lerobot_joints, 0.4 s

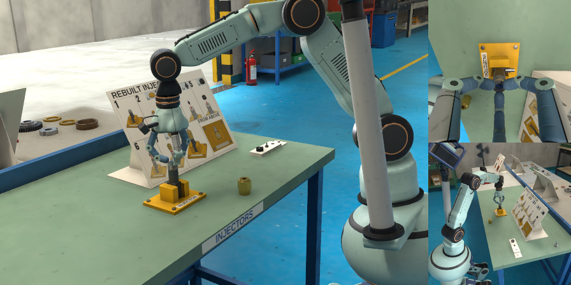R joints -43 20 85 -8 67 77, 379 349 959, 0 0 -100, 86 -51 0, 17, tips 0 -17 132, 14 7 132, -14 7 132. Torso joints 155. Base. Camera -399 1185 1382, 58 -75 -31, -80 -60 -4
{"j1.pos": -43.4, "j2.pos": 20.0, "j3.pos": 84.9, "j4.pos": -8.1, "j5.pos": 67.1, "j6.pos": 76.9, "grip.pos": 12, "thumb_x.pos": 0.0, "thumb_y.pos": -17.3, "thumb_z.pos": 132.0, "index_x.pos": 14.3, "index_y.pos": 6.9, "index_z.pos": 132.0, "middle_x.pos": -13.9, "middle_y.pos": 7.4, "middle_z.pos": 132.0, "t1.pos": 154.8, "forward.pos": 0.0, "left.pos": 0.0, "turn_left.pos": 0.0}

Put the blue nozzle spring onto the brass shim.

{"j1.pos": -43.4, "j2.pos": 19.3, "j3.pos": 84.4, "j4.pos": -8.0, "j5.pos": 68.1, "j6.pos": 76.8, "grip.pos": 14, "thumb_x.pos": 0.0, "thumb_y.pos": -18.5, "thumb_z.pos": 132.1, "index_x.pos": 16.1, "index_y.pos": 7.8, "index_z.pos": 131.9, "middle_x.pos": -15.4, "middle_y.pos": 8.6, "middle_z.pos": 132.0, "t1.pos": 154.8, "forward.pos": 0.0, "left.pos": 0.0, "turn_left.pos": 0.0}
